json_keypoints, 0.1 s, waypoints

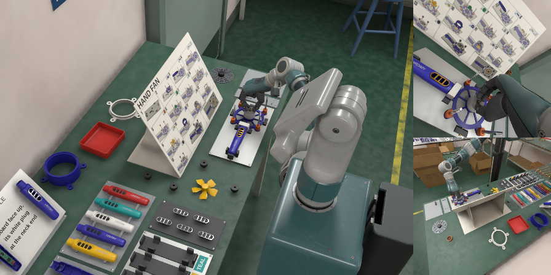R 319 -694 813, 0 0 -100, 100 0 0, 11, tips 16 34 124, 23 59 125, 6 60 125, -10 40 66, -21 39 60. Base. Camera 79 573 1963, 21 -66 -72, -94 -35 5
{"arm": {"points": [318.9, -693.6, 932.5, 304.1, -693.8, 812.5, 334.8, -693.8, 812.6], "thumb": [15.7, 33.7, 123.8], "index": [23.5, 59.3, 124.9], "middle": [6.4, 59.6, 124.9], "ring": [-9.8, 40.2, 65.7], "little": [-20.9, 38.8, 59.5]}, "base": [0.0, 0.0, 0.000]}

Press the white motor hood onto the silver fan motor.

{"arm": {"points": [315.4, -693.9, 917.0, 305.3, -692.7, 796.9, 327.6, -692.7, 797.1], "thumb": [16.2, 42.6, 121.2], "index": [23.0, 56.3, 123.8], "middle": [5.9, 56.1, 122.8], "ring": [-9.8, 40.2, 63.7], "little": [-20.9, 39.2, 57.5]}, "base": [-0.1, 0.1, -0.001]}
